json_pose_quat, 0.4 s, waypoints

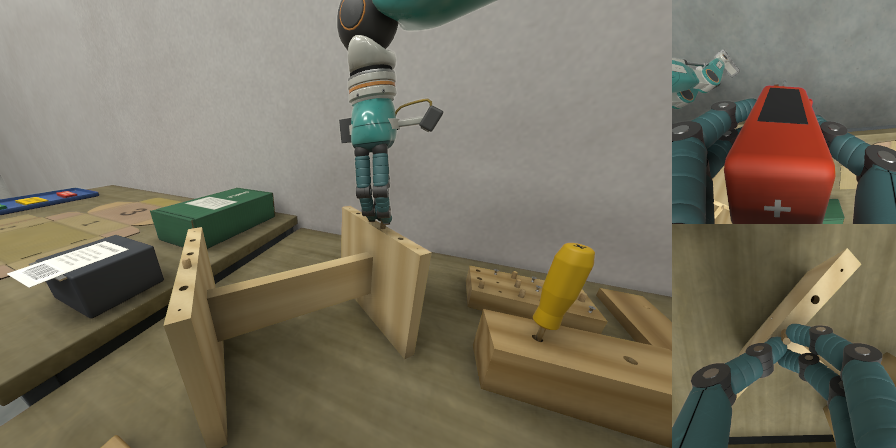R 532 -63 954, -9 -11 -99, -94 35 5, 0, tips 0 -6 145, 12 10 146, -12 1 145. L 167 527 1134, -2 1 -100, 54 84 -1, 35, tips 0 25 144, 12 -27 146, -12 -27 146. Base. Head 0 22. Camera 201 0 1069, 93 0 -38, 0 -100 0
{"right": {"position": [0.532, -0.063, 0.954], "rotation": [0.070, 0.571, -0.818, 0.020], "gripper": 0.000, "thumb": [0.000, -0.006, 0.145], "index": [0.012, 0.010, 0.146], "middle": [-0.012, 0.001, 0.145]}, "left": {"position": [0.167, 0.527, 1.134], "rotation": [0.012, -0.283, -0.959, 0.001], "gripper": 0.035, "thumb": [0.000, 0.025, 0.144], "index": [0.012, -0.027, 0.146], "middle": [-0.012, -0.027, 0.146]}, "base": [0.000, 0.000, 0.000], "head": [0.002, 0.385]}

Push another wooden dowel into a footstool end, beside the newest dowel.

{"right": {"position": [0.532, -0.063, 0.953], "gripper": 0.010, "thumb": [0.000, -0.017, 0.145], "index": [0.012, 0.019, 0.147], "middle": [-0.012, 0.012, 0.145]}, "left": {"position": [0.167, 0.527, 1.135], "gripper": 0.020, "thumb": [0.000, -0.019, 0.118], "index": [0.012, 0.013, 0.126], "middle": [-0.012, 0.011, 0.129]}}
